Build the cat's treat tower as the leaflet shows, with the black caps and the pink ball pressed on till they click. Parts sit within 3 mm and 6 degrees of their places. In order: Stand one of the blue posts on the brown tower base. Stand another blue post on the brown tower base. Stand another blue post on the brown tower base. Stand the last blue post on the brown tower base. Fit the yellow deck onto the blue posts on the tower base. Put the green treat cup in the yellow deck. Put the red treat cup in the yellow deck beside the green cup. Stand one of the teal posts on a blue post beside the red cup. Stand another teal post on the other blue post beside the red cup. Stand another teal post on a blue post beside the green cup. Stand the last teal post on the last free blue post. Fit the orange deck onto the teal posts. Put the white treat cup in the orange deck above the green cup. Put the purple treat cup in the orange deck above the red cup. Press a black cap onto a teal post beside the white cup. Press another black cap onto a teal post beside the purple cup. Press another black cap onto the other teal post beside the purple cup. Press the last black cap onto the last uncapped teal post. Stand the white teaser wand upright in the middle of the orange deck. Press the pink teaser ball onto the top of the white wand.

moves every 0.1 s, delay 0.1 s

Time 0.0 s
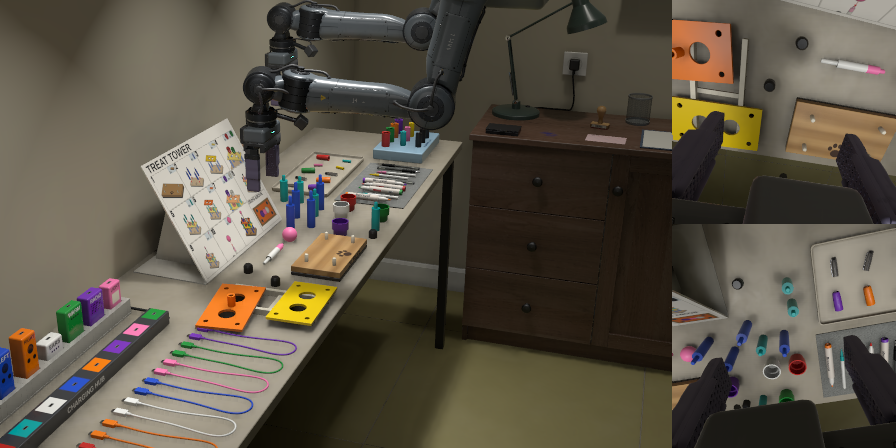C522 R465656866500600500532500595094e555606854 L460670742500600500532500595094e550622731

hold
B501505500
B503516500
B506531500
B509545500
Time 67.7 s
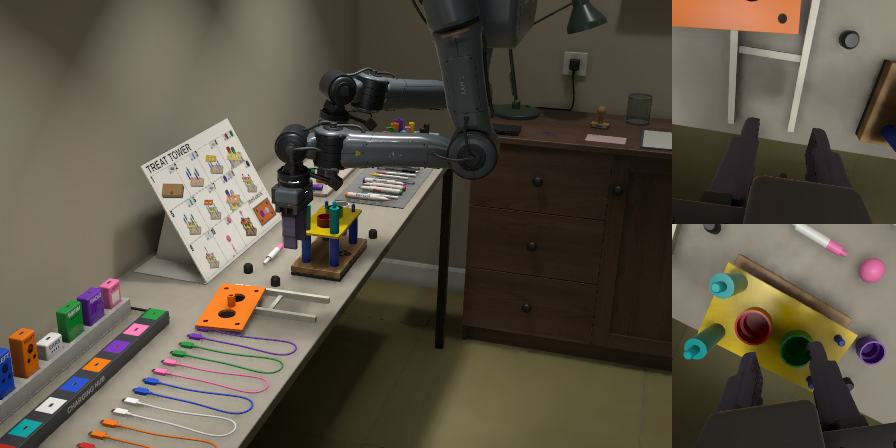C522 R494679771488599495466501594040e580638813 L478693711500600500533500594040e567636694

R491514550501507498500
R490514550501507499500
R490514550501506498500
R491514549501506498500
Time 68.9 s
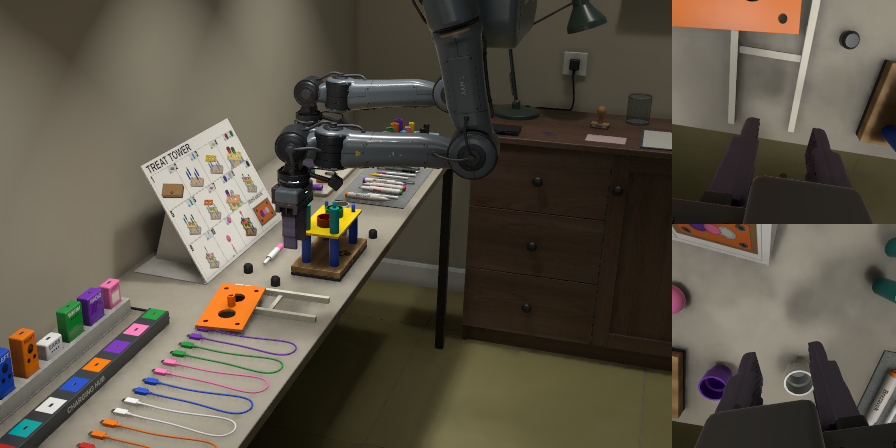C522 R481698837497600498494502600040e572637816 L478693711500600500533500594040e567636694

R490513550502506499500
R491513549501506498500
R492511544501505498500
R493509534501504499500
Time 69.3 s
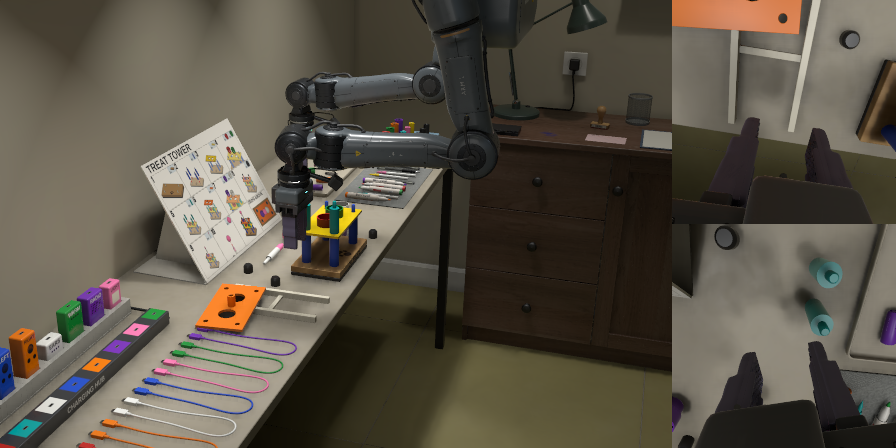C522 R476704859499600499503501600040e561633824 L478693711500600500533500594040e567636694

R496506520500503500500
R499502508
hold
R500500499501500500500
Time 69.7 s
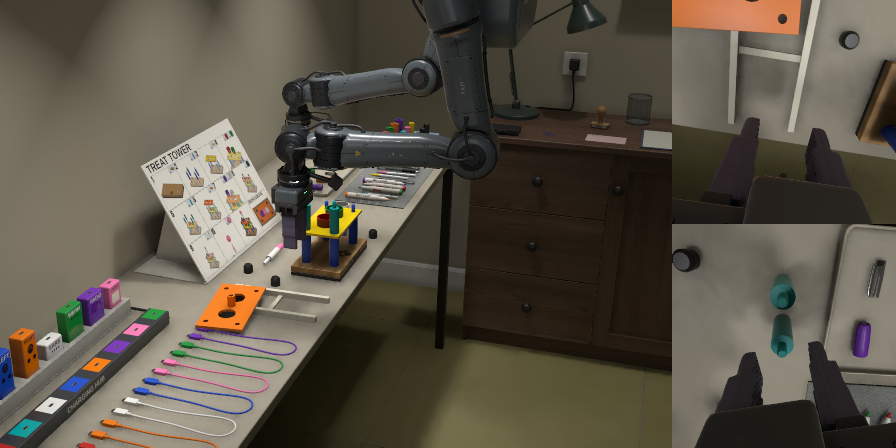C522 R475706867500600499507501600040e555630830 L478693711500600500533500594040e567636694

R500500500
hold
R500505500
R500513499
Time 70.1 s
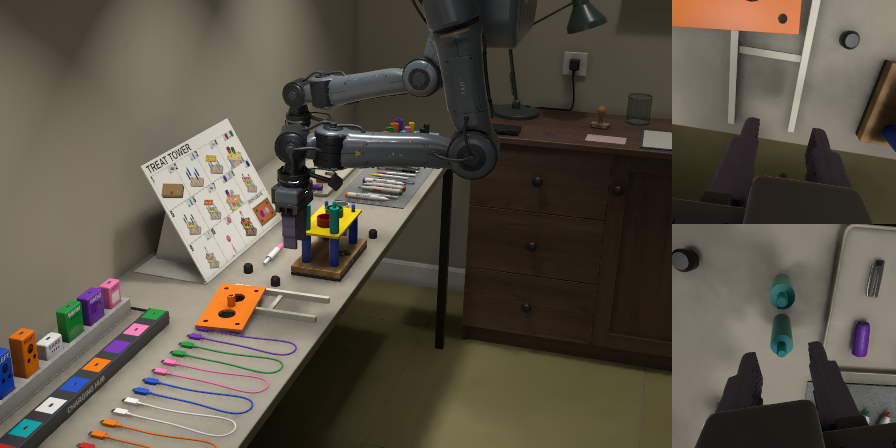C522 R475706867500600500507500600040e555630830 L478693711500600500533500594040e567636694

R500520499
R500524499
R500523500
R500519500
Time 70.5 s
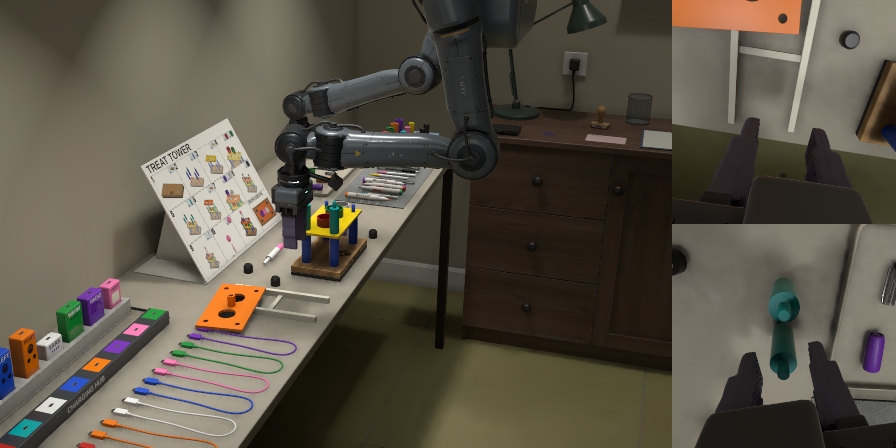C522 R475715866500600500507500600040e553629831 L478693711500600500533500594040e567636694

R500512500
R500505500
hold
hold
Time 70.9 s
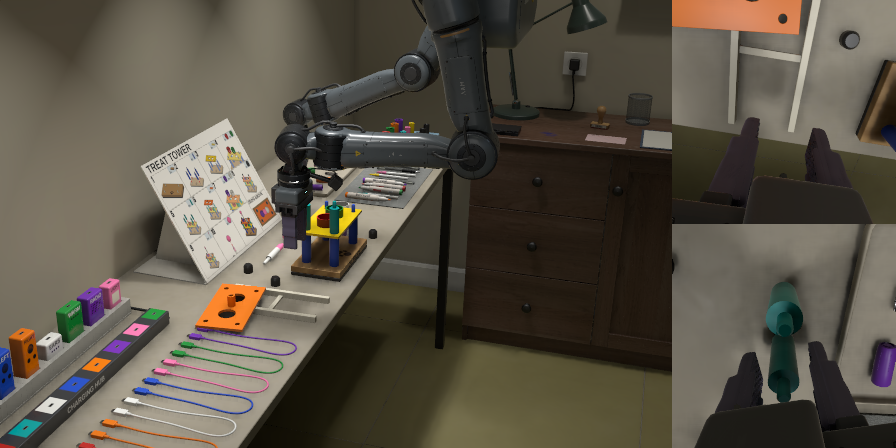C522 R475720866500600500507500600040e550627832 L478693711500600500533500594040e567636694

R500500500500500499478
hold
hold
hold
hold
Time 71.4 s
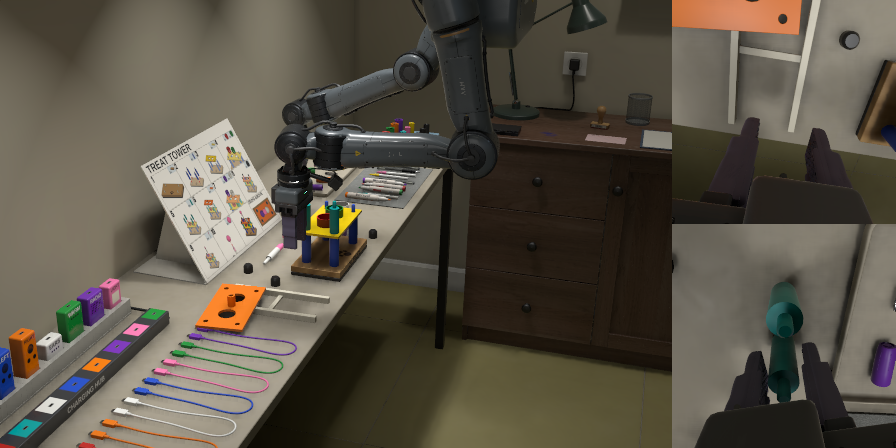C522 R475720866501600500507500600023e550627832 L478693711500600500533500594040e567636694

hold
R500493498
R501480493500500500496
R505474481500502500500
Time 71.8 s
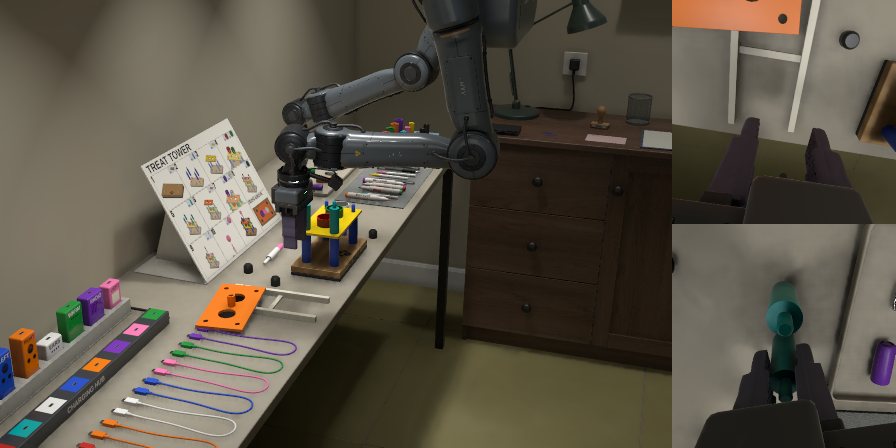C522 R475718866501600500507500600021e551627832 L478693711500600500533500594040e567636694

R509475466500504500500
R511479455500504500500
R511481451500504500500
R511482450499505500500
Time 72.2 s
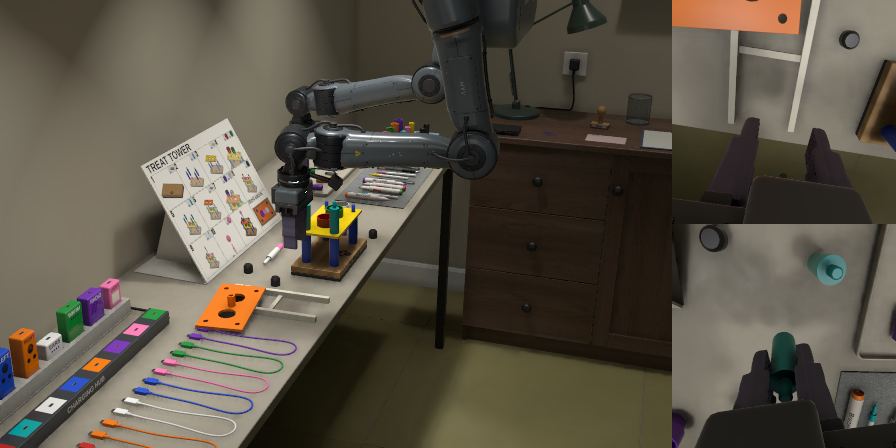C522 R478707853500600501511499599021e562633823 L478693711500600500533500594040e567636694

R511483451499505500500
R511483451500504499500
R512482451500504499500
R511482452500505500500
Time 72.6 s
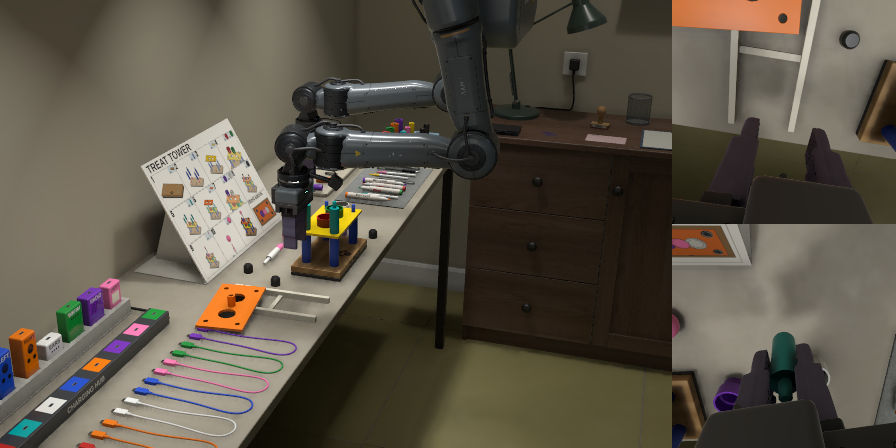C522 R483699831500600501518499598021e572637817 L478693711500600500533500594040e567636694

R511483452499505500500
R511483452499504500500
R511482452500504500500
R511483452500505500500
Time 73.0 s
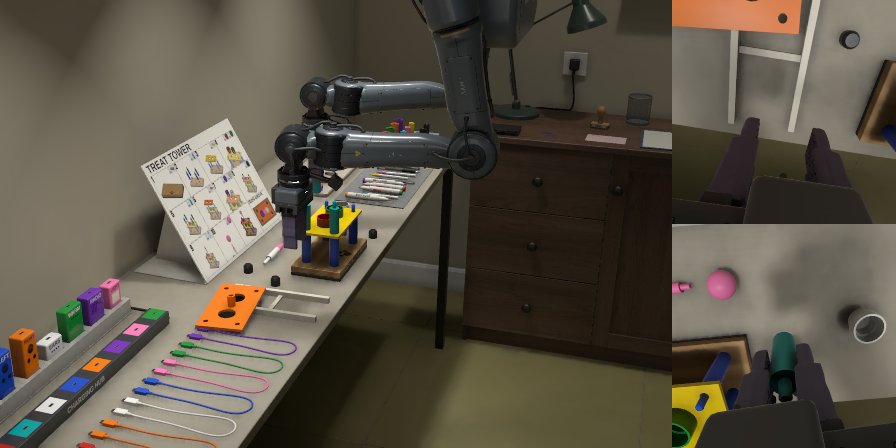C522 R488691810500600500525500597021e578638816 L478693711500600500533500594040e567636694

R511483452499505500500e495499504
R509488459499503499500e493499502
R506499472500502499500
R504505484
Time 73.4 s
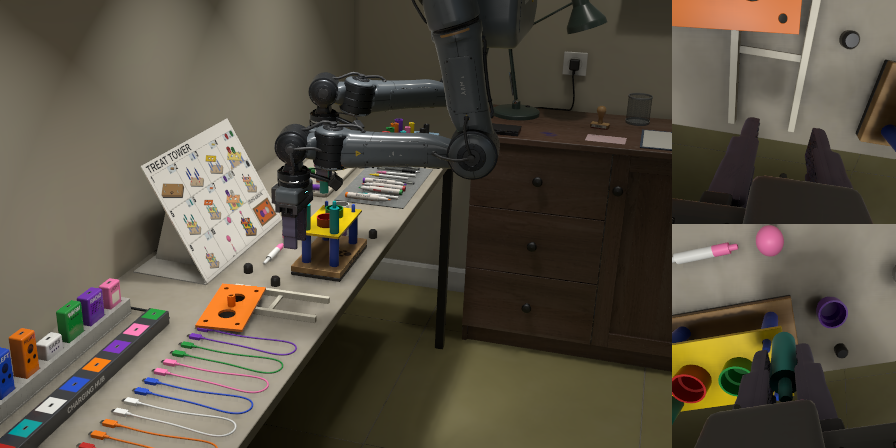C522 R493684789500600500531500595021e577637818 L478693711500600500533500594040e567636693

R501503493
hold
hold
R500500501
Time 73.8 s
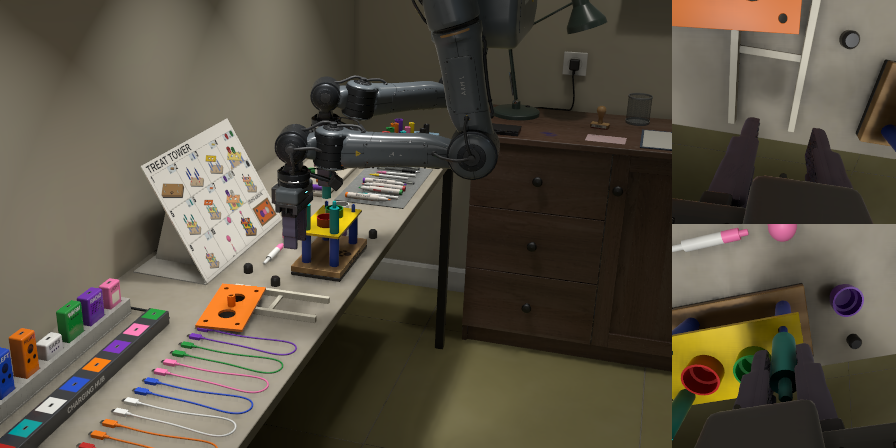C522 R494686785500600500532500595021e576637817 L478693711500600500533500594040e567636693

R501502500
R500505500
R500508500500501500500
R500509500
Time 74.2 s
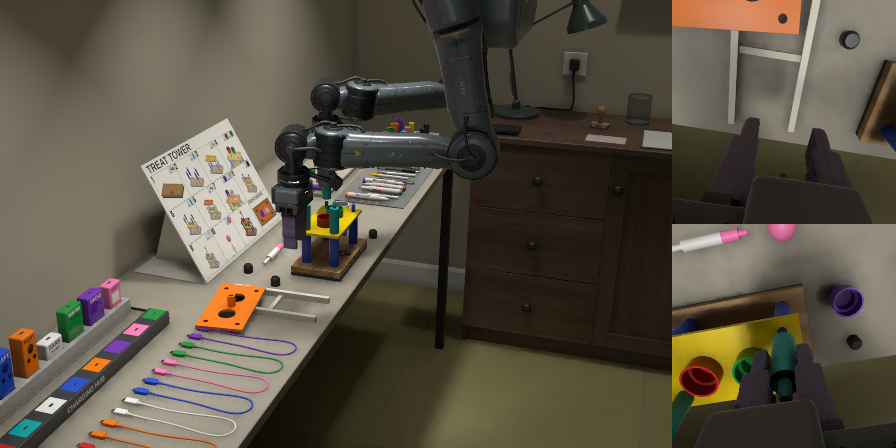C522 R494687785500600500532500595021e577637817 L478693711500600500533500594040e567636694

R500510500
R500512500
R500511500
hold
